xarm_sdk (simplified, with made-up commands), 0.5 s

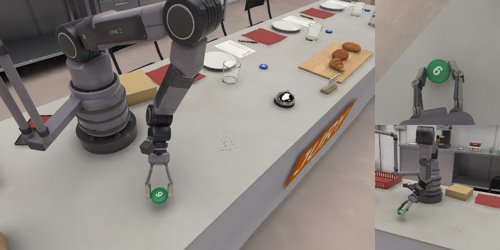R 255 -234 55, 15 -70 -70, -98 -22 1, 42. Camera 380 -555 590, -13 74 -66, 98 18 1
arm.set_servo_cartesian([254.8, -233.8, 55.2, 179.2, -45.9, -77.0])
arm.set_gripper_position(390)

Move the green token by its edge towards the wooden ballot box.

arm.set_servo_cartesian([198.6, -267.5, 35.8, 179.4, -46.0, -86.2])
arm.set_gripper_position(300)
